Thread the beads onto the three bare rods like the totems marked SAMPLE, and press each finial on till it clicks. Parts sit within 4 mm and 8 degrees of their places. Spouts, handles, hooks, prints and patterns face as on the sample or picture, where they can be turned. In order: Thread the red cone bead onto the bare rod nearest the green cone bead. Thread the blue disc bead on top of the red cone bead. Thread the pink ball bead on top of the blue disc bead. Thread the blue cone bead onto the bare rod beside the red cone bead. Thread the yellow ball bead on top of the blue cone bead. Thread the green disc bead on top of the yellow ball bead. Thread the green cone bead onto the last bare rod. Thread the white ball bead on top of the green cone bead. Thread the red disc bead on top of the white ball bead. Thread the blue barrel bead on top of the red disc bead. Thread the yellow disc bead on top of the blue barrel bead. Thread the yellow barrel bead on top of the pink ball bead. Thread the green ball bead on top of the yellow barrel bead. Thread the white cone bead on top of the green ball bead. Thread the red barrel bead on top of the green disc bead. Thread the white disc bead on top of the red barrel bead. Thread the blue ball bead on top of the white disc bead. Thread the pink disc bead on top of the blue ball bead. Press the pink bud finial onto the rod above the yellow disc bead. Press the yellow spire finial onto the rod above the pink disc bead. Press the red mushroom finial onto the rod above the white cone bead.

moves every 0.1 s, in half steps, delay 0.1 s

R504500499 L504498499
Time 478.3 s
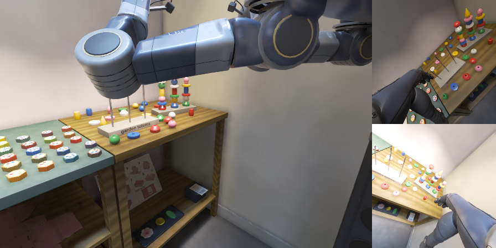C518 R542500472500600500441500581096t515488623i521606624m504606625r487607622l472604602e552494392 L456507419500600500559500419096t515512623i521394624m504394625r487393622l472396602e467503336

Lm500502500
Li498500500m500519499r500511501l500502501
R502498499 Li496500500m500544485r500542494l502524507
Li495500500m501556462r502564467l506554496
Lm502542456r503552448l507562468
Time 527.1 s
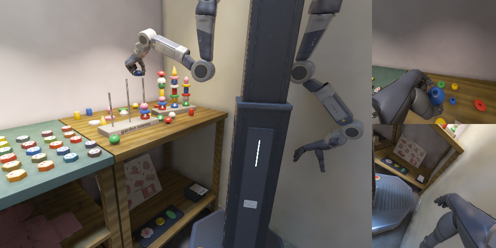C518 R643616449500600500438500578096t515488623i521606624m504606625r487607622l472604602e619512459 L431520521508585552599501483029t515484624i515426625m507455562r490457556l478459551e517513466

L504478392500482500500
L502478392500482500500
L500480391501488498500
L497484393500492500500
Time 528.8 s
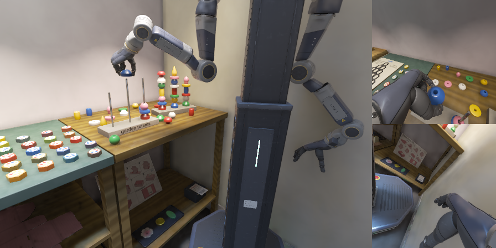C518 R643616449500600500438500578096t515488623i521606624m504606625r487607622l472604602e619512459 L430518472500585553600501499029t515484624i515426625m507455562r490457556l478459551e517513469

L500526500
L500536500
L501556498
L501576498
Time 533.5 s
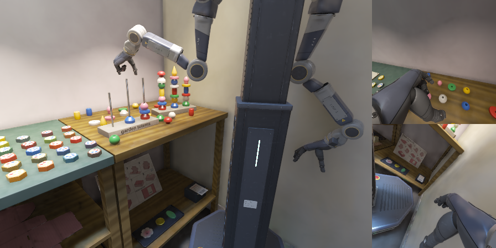C518 R643616449500600500438500578096t515488623i521606624m504606625r487607622l472604602e619512459 L420520515507585552599500486050t515498624i515409626m506457574r490460566l478461559e511513474

L496542597501510502500
L494548594500508500500e484496510
L493556590500508500500
L489564583502508501500
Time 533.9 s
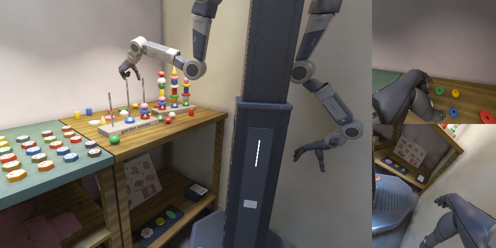C518 R643616449500600500438500578096t515488623i521606624m504606625r487607622l472604602e619512459 L419530537511585551598500479050t515498624i515409626m506457574r490460566l478461559e508512477

L489572576502508501500
L487578571500506500500
L486584565
L486586559
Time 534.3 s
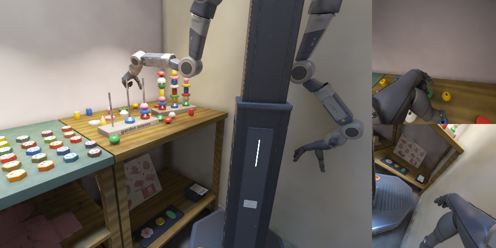C518 R643616449500600500438500578096t515488623i521606624m504606625r487607622l472604602e619512459 L416547554514585550596500473050t515498624i515409626m506457574r490460566l478461559e503510482

L486586552502500501500
L486580546
L488562532
L492540519
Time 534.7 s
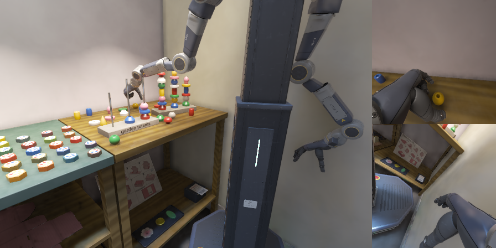C518 R643616449500600500438500578096t515488623i521606624m504606625r487607622l472604602e619512459 L414565566515585551596500473050t515498624i515409626m506457574r490460566l478461559e496506489

L496518507
L498504499
hold
hold
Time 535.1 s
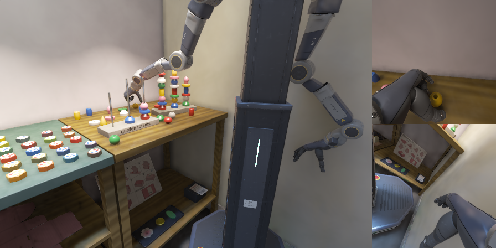C518 R643616449500600500438500578096t515488623i521606624m504606625r487607622l472604602e619512459 L413569568514585551596500473050t515498624i515409626m506457574r490460566l478461559e492503492

hold
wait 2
L501496496
hold
hold
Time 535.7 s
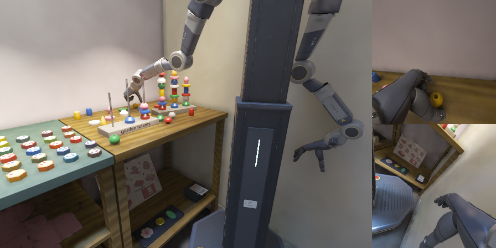C518 R643616449500600500438500578096t515488623i521606624m504606625r487607622l472604602e619512459 L413569568514585551596500473050t515498624i515409626m506457574r490460566l478461559e492503492

hold
L502518501t500491500i500507500
L502536501500502500500t500488500i500510500
L501534498t500488500i500510500
L499524496t500489500i500510500
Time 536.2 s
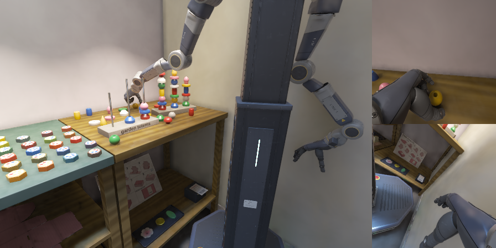C518 R643616449500600500438500578096t515488623i521606624m504606625r487607622l472604602e619512459 L413573568515585551596500473041t515491624i515415626m506457574r490460566l478461559e490502493

L501514496t500490500i500511500
L501506496t500491500i500512500
Lt500492500i500507500
L502500499t500500499i501504499
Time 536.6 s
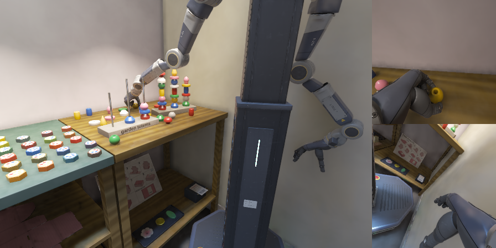C518 R643616449500600500438500578096t515488623i521606624m504606625r487607622l472604602e619512459 L413577568515585551596500473023t515480625i515427626m507457574r490460566l478461559e488501494

Lt501493498i502510497m500500498r500500498l501500498
Lt501487497i502517496m500500497r500500497
Lt501483497i502516496m500500497l501499497
Lt501482496i502516496m500500497r500500497
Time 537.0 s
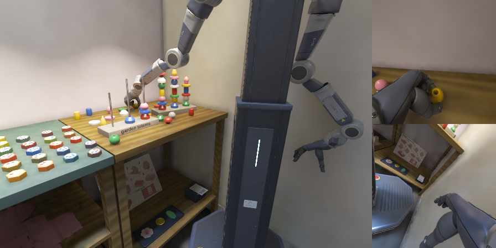C518 R643616449500600500438500578096t515488623i521606624m504606625r487607622l472604602e619512459 L413577568515585551596500473023t515480624i515429625m507457573r490460564l479461558e487501494

L501496498i502516496m500500497r500500497l501500498
L501480498m500500497l500500498
L501460496m500500497r500500497l500500498
L505440485
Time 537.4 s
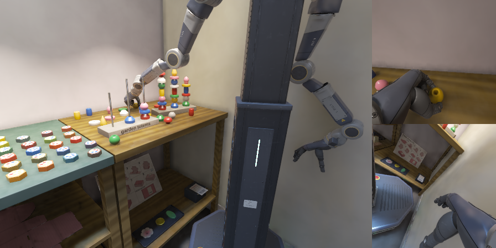C518 R643616449500600500438500578096t515488623i521606624m504606625r487607622l472604602e619512459 L413576568515585551596500472022t515480624i515429625m507456569r490460561l479460555e488501494

L507426469m500500497r500499497l500499498
L513420450
L519422432500500500500m500500497r500499498l500499498
L522428421
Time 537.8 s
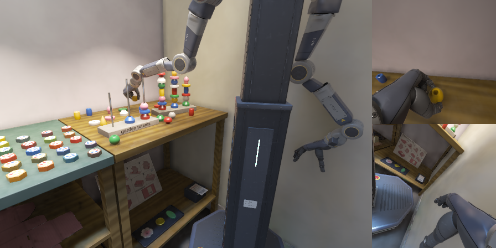C518 R643616449500600500438500578096t515488623i521606624m504606625r487607622l472604602e619512459 L414561562514585551596500473022t515480624i515429625m507456566r490459558l479459553e497507487

L524432415500500500500m500499498r499499498l500499498
L524438413500496500500
L523440411502494501500
L522442408502492501500
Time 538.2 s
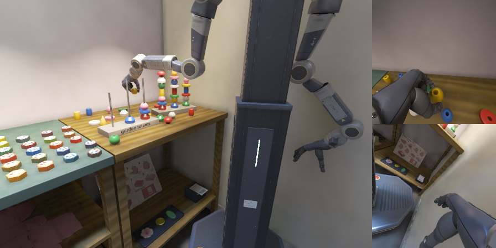C518 R643616449500600500438500578096t515488623i521606624m504606625r487607622l472604602e619512459 L419547544513585550597500475022t515480624i515429625m507456563r490458556l478458551e508512478

L522444408501490498500
L520446408501488498500
L518448407502486501500
L517450405502486501500
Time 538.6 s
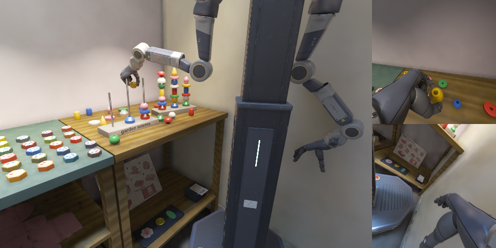C518 R643616449500600500438500578096t515488623i521606624m504606625r487607622l472604602e619512459 L423535524509585551598500483022t515480624i515429625m507455563r490458556l478458551e516513471

L515450404500488500500
L513452404500488500500
L513454404500488500500
L513456404501490498500
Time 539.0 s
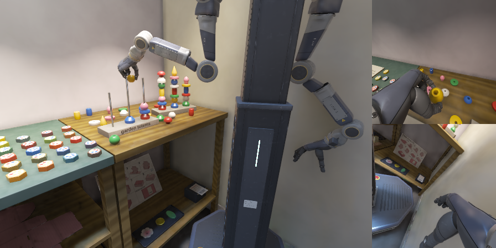C518 R643616449500600500438500578096t515488623i521606624m504606625r487607622l472604602e619512459 L426524503503585552600501493022t515480624i515429625m507455563r490458556l478458551e521513468

L513458402501494498500
L512462405500496500500
L512470412t503483496r500499500
L511484430
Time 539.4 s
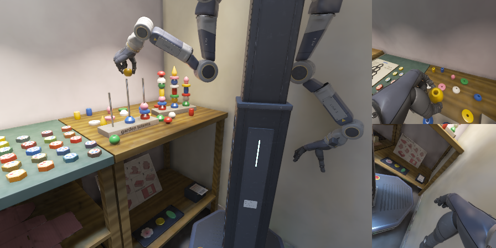C518 R643616449500600500438500578096t515488623i521606624m504606625r487607622l472604602e619512459 L429515483500585553600500499022t515480624i515429625m507455563r490458556l478458551e519513470

L510496453
L505500476
hold
hold
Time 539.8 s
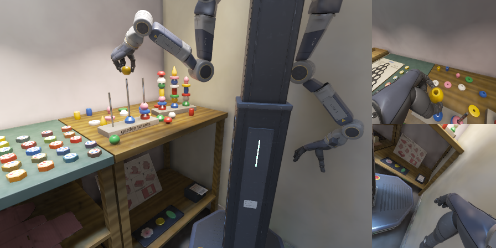C518 R643616449500600500438500578096t515488623i521606624m504606625r487607622l472604602e619512459 L431513472500585553600500499022t516480624i515429625m507455563r490457556l478458551e514513471

hold
hold
L498510499
L498522499502500501500
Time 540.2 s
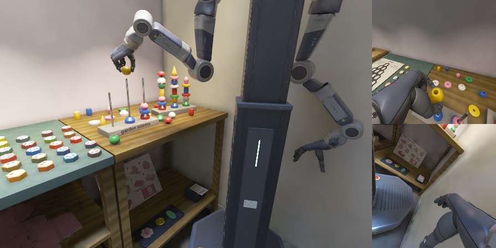C518 R643616449500600500438500578096t515488623i521606624m504606625r487607622l472604602e619512459 L431513472500585552600500499022t516480624i515429625m507455563r490457556l478458551e514513471

L498528499t501483496
L498530499
L500540500
L500552500
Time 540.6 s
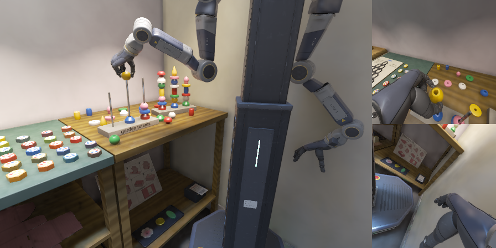C518 R643616449500600500438500578096t515488623i521606624m504606625r487607622l472604602e619512459 L430520472500585553600500499022t516480624i515429625m507455563r490457556l478458551e518513470

L501572498
L501592498
L501602498
L501602498
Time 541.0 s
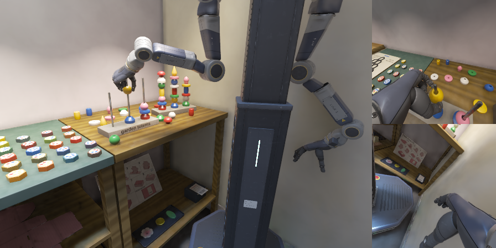C518 R643616449500600500438500578096t515488623i521606624m504606625r487607622l472604602e619512459 L430538472500585553600500499022t516480624i515429625m507455563r490457556l478458551e526513468

L501596498
L500588500
L500566500
L500542500t500483496
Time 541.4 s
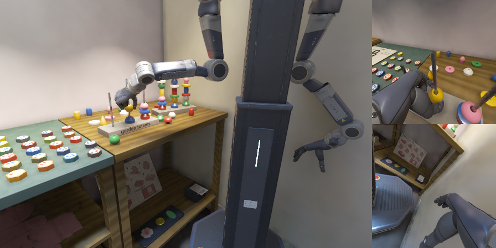C518 R643616449500600500438500578096t515488623i521606624m504606625r487607622l472604602e619512459 L430558472500585553600500499022t516480624i515429625m507455563r490457556l478458551e529513466

L499520498
L501506498
hold
hold
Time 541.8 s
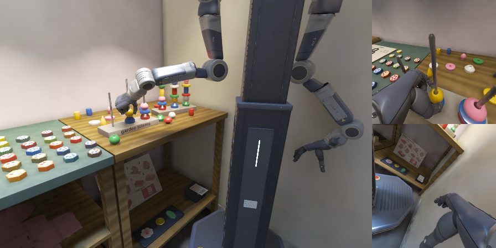C518 R643616449500600500438500578096t515488623i521606624m504606625r487607622l472604602e619512459 L430562472500585553600500499022t515480624i515429625m507455563r490457556l478458551e529513466

hold
hold
L500500500
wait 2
L500502500t500491499i501508499
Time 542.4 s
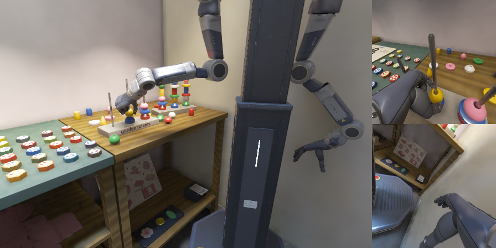C518 R643616449500600500438500578096t515488623i521606624m504606625r487607622l472604602e619512459 L430562472500585553600500499022t515480624i515429625m507455563r490457556l478458551e529513466

Lt501500500i500501500
Lt500502500i500499500
L501500498t500503500i500498500
L503486490t499504500i500497500
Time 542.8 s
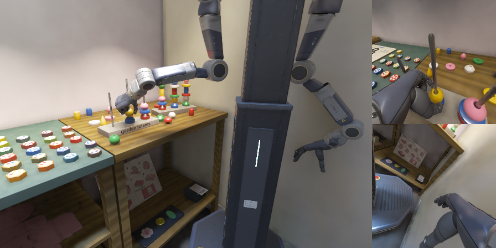C518 R643616449500600500438500578096t515488623i521606624m504606625r487607622l472604602e619512459 L430562472500585553600500499025t516481624i515428625m507455563r490457556l478458551e529513466

L506466481t499508500i500491500m500501503r500501502l500501501
L508442473t500515500i500483500m500500506r500503503l501503503
L509424471t500519500i500479500m500502507r500502506l500501504
L503422484498498499500t500514500m500500506r500501504l500501503
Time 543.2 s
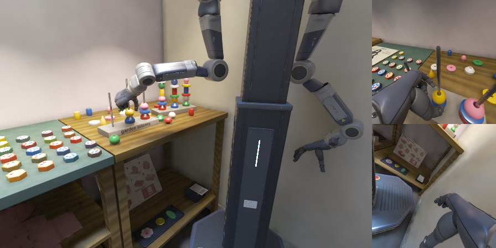C518 R643616449500600500438500578096t515488623i521606624m504606625r487607622l472604602e619512459 L431555468500585553600501499037t515489624i515418626m507456566r490459557l478459552e529513466

L494428505m500500505r500500503l501501506
L486434533r500500502
L477440554498498499500m500500502r500500502
L473450569496498501500r500500502
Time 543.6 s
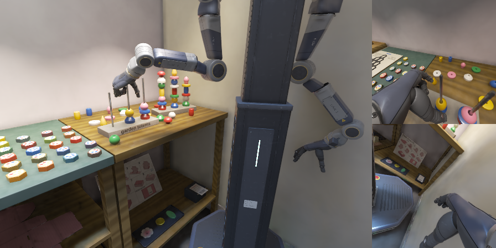C518 R643616449500600500438500578096t515488623i521606624m504606625r487607622l472604602e619512459 L430539469500585552600500500059t515503624i515403626m507456573r490460562l479461558e527513467

L470458579496498501500m500500501r500500502
L467466588r500500502
L463474595498496501500r500500502
L462484597496496501500
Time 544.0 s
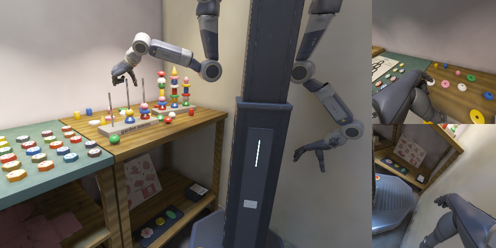C518 R643616449500600500438500578096t515488623i521606624m504606625r487607622l472604602e619512459 L424530486499587550600500502059t515503624i515403626m507457574r490460565l479461559e523513468

L463494600494496498500e460498515
L463502600494496500500
L463512595496496501500
L464520598496496501500
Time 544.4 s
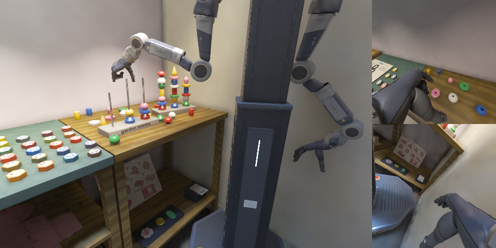C518 R643616449500600500438500578096t515488623i521606624m504606625r487607622l472604602e619512458 L415528508497589546600500505059t515503624i515403626m507456574r490460566l479461559e514513471

L465528594496496501500
L466538590496496501500
L468548584496496501500
L470560577496496501500
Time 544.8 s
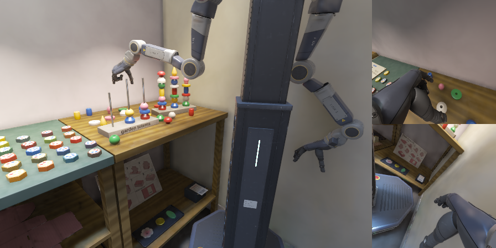C518 R643616449500600500438500578096t515488623i521606624m504606625r487607622l472604602e619512458 L408535529496591542600500508059t515503624i515403626m507456574r490460566l479461559e505511479

L471572567496496499500
L473584553496496499500
L477592541496496501500
L481594530
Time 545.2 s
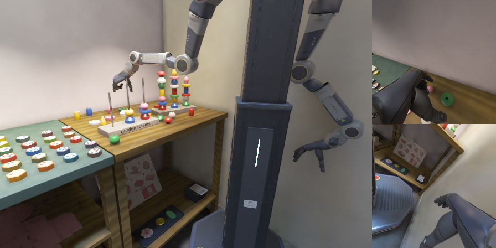C518 R643616449500600500438500578096t515488623i521606624m504606625r487607622l472604602e619512458 L401550545496592539599500510059t515503624i515403626m507456574r490460566l479461559e498507488

L483588522498498499500
L488568511
L494544505
L498522499
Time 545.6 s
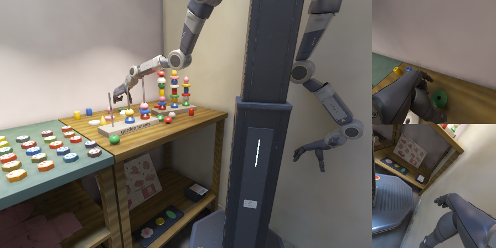C518 R643616449500600500438500578096t515488623i521606624m504606625r487607622l472604602e619512458 L397569551496593537599500511059t515503624i515403626m507456574r490460566l479461559e490501494

L501504498499498502500
L501498496
hold
L501502496t500495500i500504500
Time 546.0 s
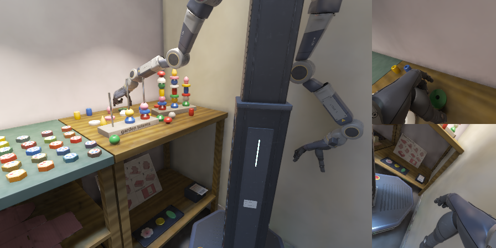C518 R643616449500600500438500578096t515488623i521606624m504606625r487607622l472604602e619512458 L397572552495593537599501512059t515503624i515403626m507456574r490460566l479461559e488500495

L501518498501500498500t500487500i500511500
L499532498t500487500i500511500
L499532496t500488500i500511500
L501522496502500501500t500489500i500511500
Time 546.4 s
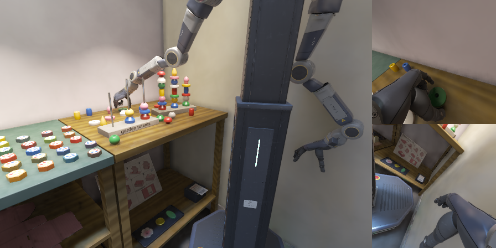C518 R643616449500600500438500578096t515488623i521606624m504606625r487607622l472604602e619512458 L397576552496593537599500512044t515493624i515413626m507456574r490460566l479461559e486499496

L502510499t500500501i500503500
Lt500496500i500504500m500500499r500500499
Lt501490499i501509499m500500497r500500497l500499498
Lt501483497i502516498l501500497
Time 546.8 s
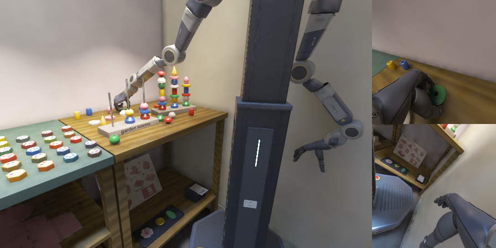C518 R643616449500600500438500578096t515488623i521606624m504606625r487607622l472604602e619512458 L396579552496593538599500512035t515487625i515419626m507456574r490460566l479461559e483497496

Lm500500497r500500497
Lt500481497i501518497m500500497r500500497l501500498
L501496498m500500497r500500497l500500498
L501480496m500500497r500500497l500500498
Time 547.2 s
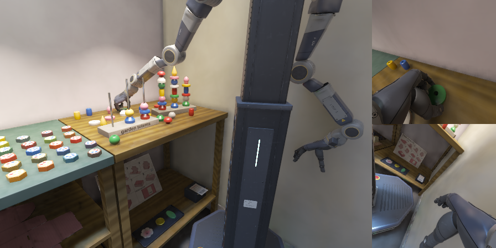C518 R643616449500600500438500578096t515488623i521606624m504606625r487607622l472604602e619512458 L397579552496593537599500512032t516485624i516420625m507456570r490460562l479461556e483497496

L504460495m500500497r500500497l500500498
L513440483500498500500
L522428469m500500497r500499498l500499498
L530424451
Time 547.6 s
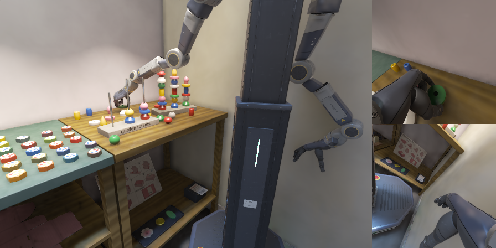C518 R643616449500600500438500578096t515488623i521606624m504606625r487607622l472604602e619512458 L398572550495593537599500513032t515485624i515421625m507456567r490460559l479461554e490502494

L535422433
L537426421500502500500m500499498r500499498l500499499
L536430417
L535432414500510500500
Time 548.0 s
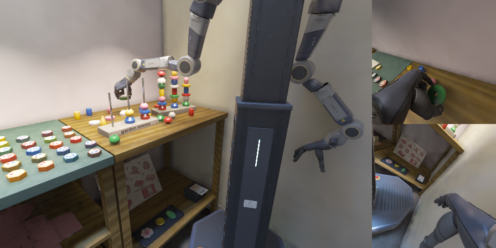C518 R643616449500600500438500578096t515488623i521606624m504606625r487607622l472604602e619512458 L405556537495593537599500513032t515485624i515421625m507456564r490459557l479460552e503509484

L533432414500522500500r499498499l500499499
L531434411500530500500
L531434411500532500500
L531434413500524500500
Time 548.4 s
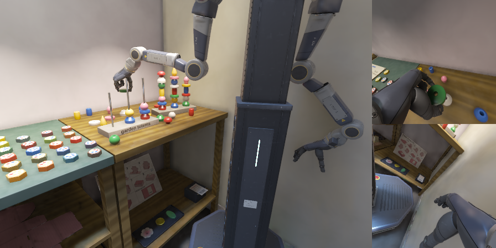C518 R643616449500600500438500578096t515488623i521606624m504606625r487607622l472604602e619512459 L412541519500593537600500499033t515485624i515421625m507455563r490457556l478458551e511512475

L531434413500514500500
L533434414
L531432413
L531434413
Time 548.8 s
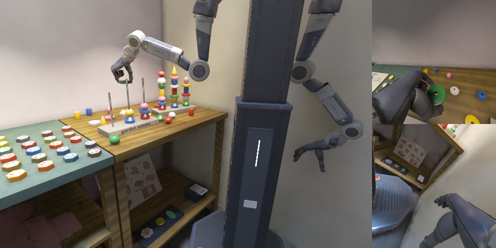C518 R643616449500600500438500578096t515488623i521606624m504606625r487607622l472604602e619512458 L420527500504593537599501486033t515485624i515421625m507455563r490457556l478458551e513513472

L531440413
L532458416
L533480420
L528498435501500498500
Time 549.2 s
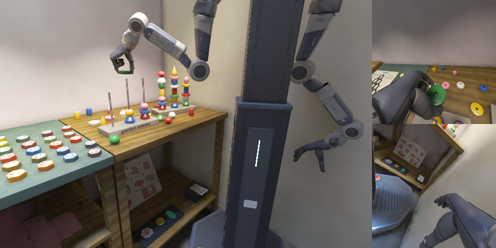C518 R643616449500600500438500578096t515488623i521606624m504606625r487607622l472604602e619512458 L427515482504593536599501486033t515485624i515421625m507455563r490457556l478458551e511512472

L522506455
L512506474
hold
hold
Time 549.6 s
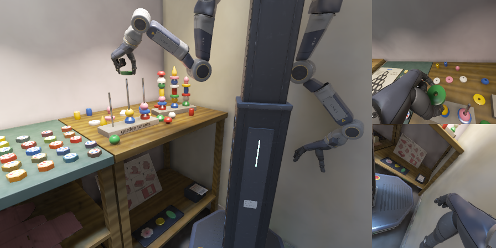C518 R643616449500600500438500578096t515488623i521606624m504606625r487607622l472604602e619512458 L431515472505593537599500486033t515485624i515421625m507455563r490457556l478458551e512513471

hold
L498506499
L496514499501500498500
L496518499
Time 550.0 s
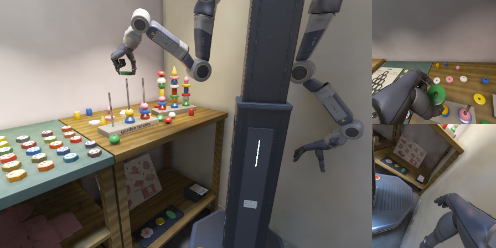C518 R643616449500600500438500578096t515488623i521606624m504606625r487607622l472604602e619512458 L431516472505593537599500486033t515485624i515421625m507455563r490457556l478458551e512513471

L498520499
L500526500
L501532498
L501548498
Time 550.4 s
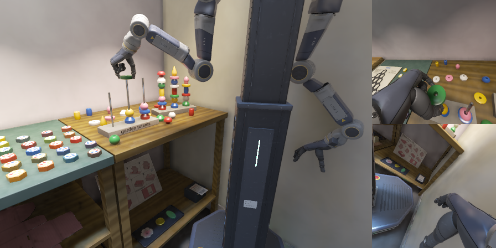C518 R643616449500600500438500578096t515488623i521606624m504606625r487607622l472604602e619512458 L431521472506593537599499486033t515485624i515421625m507455563r490457556l478458551e514513471

L501566498
L501584498
L501592498
L501590498
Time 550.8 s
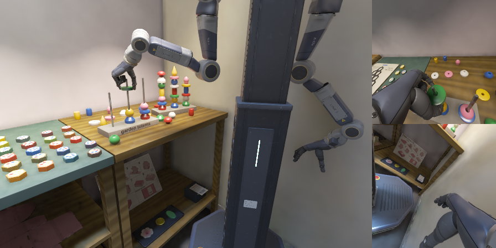C518 R643616449500600500438500578096t515488623i521606624m504606625r487607622l472604602e619512458 L430535472506593537599499486032t515485624i515421625m507455563r490457556l478458551e522513468

L501582498
L500560500
L501540498
L501518498
